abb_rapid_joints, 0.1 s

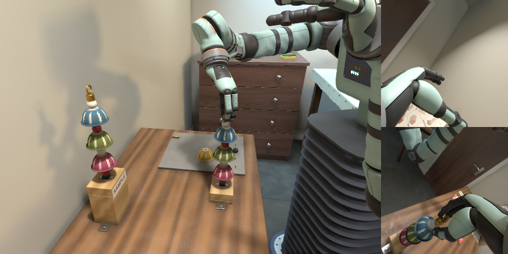R joints 86 23 -48 70 119 -92 -6, 526 72 240, -1 -1 -100, -5 100 -1, 21, tips 12 23 105, 20 56 105, 5 56 105. L joints 44 18 18 132 19 -81 105, 546 315 475, 94 -35 1, -33 -88 -34, 81, tips 13 10 103, 18 -89 104, 3 -90 105. Torso joints 234. Base. Camera 690 601 483, -13 -88 -45, -99 16 -1
T_ROB_R: MoveAbsJ [85.6,22.6,-48.0,69.9,119.5,-92.4,-6.0], vmax, fine, tool0;
T_ROB_R: g_MoveTo 20.5;
T_ROB_R: Set_thumb [12.3,22.8,104.7];
T_ROB_R: Set_index [20.2,55.9,104.9];
T_ROB_R: Set_middle [5.1,55.9,104.9];
T_ROB_L: MoveAbsJ [43.8,18.2,17.9,131.6,19.5,-81.2,104.9], vmax, fine, tool0;
T_ROB_L: g_MoveTo 80.6;
T_ROB_L: Set_thumb [12.7,10.3,103.3];
T_ROB_L: Set_index [17.8,-89.0,104.3];
T_ROB_L: Set_middle [3.4,-89.5,105.3];
Set_torso [233.7];
Set_base [0.0,0.0,0.0];

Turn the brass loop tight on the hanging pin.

T_ROB_R: MoveAbsJ [88.5,17.3,-45.9,56.9,131.3,-104.8,-23.5], vmax, fine, tool0;
T_ROB_R: g_MoveTo 20.2;
T_ROB_R: Set_thumb [12.4,24.8,104.2];
T_ROB_R: Set_index [20.2,55.3,104.9];
T_ROB_R: Set_middle [5.1,55.5,105.0];
T_ROB_L: MoveAbsJ [43.7,18.2,17.9,131.7,19.5,-81.1,104.9], vmax, fine, tool0;
T_ROB_L: Set_thumb [12.7,10.2,103.3];
T_ROB_L: Set_middle [3.4,-89.4,105.3];
Set_base [-0.1,-0.1,0.0];
